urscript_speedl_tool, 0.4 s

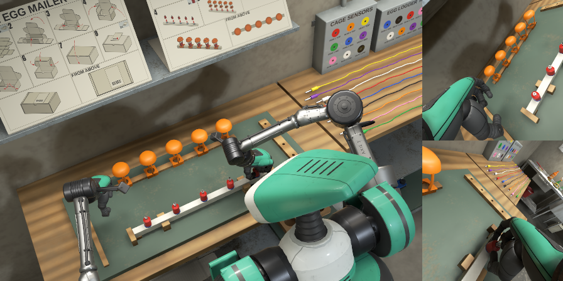R 39 1244 1060, -1 100 -1, 76 1 65, 7, tips 11 32 106, 19 63 108, 6 45 62, -10 42 56, -22 42 51. L -391 1125 876, 0 100 0, 3 0 -100, 23, tips 18 -21 112, 17 -76 115, 6 -43 81, -10 -40 66, -21 -39 59. Base. Camera 1306, -6 71 70, 100 9 0

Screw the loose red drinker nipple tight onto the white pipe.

speedl(in_tool([0.000, 0.000, 0.000, 0.00, 0.00, 0.00]), a=5) # right
rq_move(255) # right
set_thumb([0.004, 0.001, -0.004]) # right
set_index([0.000, 0.000, 0.000]) # right
set_middle([0.000, 0.000, 0.000]) # right
set_ring([-0.001, 0.003, -0.003]) # right
set_little([0.000, 0.000, 0.000]) # right
speedl(in_tool([0.000, 0.000, 0.000, 0.00, 0.00, 0.00]), a=5) # left
rq_move(0) # left
set_thumb([-0.007, 0.059, 0.011]) # left
set_index([0.015, -0.053, 0.004]) # left
set_middle([0.002, -0.137, 0.074]) # left
set_ring([0.000, 0.000, 0.000]) # left
set_little([0.000, 0.000, 0.000]) # left
set_base([0.000, 0.000, 0.000])
